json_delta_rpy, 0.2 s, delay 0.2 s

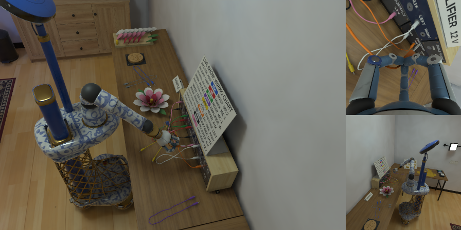R 387 -442 184, 59 -28 -76, -2 -94 33, 1, tips 0 -6 134, 6 5 131, -8 8 134. Base. Camera -140 -1165 1430, 38 56 -74, 86 -52 5

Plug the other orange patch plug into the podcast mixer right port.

{"arm": {"position": {"x": 20.5, "y": -13.8, "z": -16.4}, "rotation": {"roll": 0.3, "pitch": 0.0, "yaw": 1.5}, "thumb": {"thumb_x": 0.0, "thumb_y": -0.8, "thumb_z": 1.1}, "index": {"index_x": 1.8, "index_y": 0.5, "index_z": 1.7}, "middle": {"middle_x": -1.6, "middle_y": 1.5, "middle_z": 1.9}}}
